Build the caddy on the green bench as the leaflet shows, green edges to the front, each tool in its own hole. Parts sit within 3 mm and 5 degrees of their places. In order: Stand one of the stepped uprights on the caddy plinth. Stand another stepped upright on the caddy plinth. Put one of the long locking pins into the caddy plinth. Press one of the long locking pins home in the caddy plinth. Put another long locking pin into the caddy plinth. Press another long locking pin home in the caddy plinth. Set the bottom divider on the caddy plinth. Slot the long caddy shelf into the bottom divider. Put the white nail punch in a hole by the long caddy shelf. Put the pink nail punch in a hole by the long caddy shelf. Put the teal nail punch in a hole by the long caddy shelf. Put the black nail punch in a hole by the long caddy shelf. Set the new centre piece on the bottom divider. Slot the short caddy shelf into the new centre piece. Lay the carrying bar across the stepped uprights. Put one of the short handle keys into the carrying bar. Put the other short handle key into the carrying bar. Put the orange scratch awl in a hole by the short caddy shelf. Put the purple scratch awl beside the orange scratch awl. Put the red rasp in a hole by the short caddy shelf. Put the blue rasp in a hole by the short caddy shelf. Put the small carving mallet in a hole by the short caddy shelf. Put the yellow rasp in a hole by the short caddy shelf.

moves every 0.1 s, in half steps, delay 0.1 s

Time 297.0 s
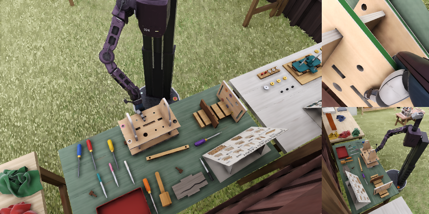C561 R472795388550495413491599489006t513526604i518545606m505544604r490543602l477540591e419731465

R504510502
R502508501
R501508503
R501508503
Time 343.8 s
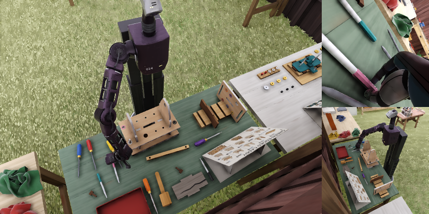C561 R422826333490597524405498468003t512528604i513552605m506536563r492534555l482533550e429729365

Rt500502499i500498499
Rt501506498i501494498m500500498r500500499l500500499
Rt501510496i502490496m500500497r500500497l500500498
Rt501510497l501500498
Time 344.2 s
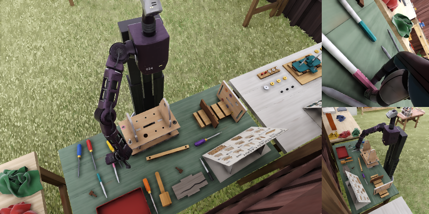C561 R422826333490597524405498468002t513529604i513550605m506537562r492534555l482533549e429729365

Rm500500497l501500498
Ri501491497m500500497r500500498l501501498
Rr500500498
Rm500500497r500500498l500500498
hold
Rm500500497r500500498l500500498
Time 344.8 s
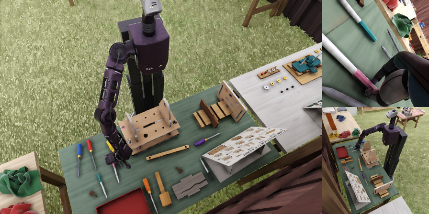C561 R422826333490597524405498468001t513529604i513550605m506537556r492533550l482533545e429729365

hold
hold
R502480501494500499500m500501498r500501499l500501499
R503460499488500496500
R502448496481500493500
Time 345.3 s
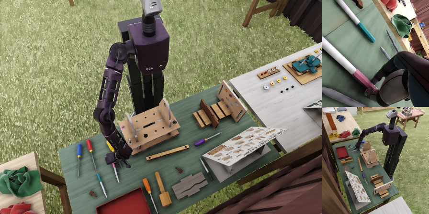C561 R422821333491598519405497468002t513529604i513550605m506538553r492534548l482534543e425725364

R502448496478500491500r500501499l500501499
R504448497474500489500
R504450497474500489500
R504450496474500489500
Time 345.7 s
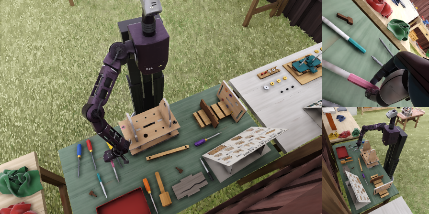C561 R423812331497600503405498468002t512529604i513550605m506538553r492535548l482535543e415716364

R504452496474500489500r499501499e461464507
R504454496474500489500
R503458495474500489500
R503464495475500492500e462496523
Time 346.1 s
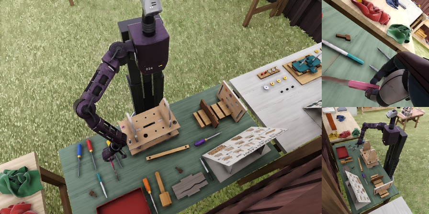C561 R424803329505599486405500469002t512529604i513550605m506538553r491536547l482535543e407710366

R503466495475500492500
R503468495475500492500
R505470494475500492500
R505472494475500492500e473502522
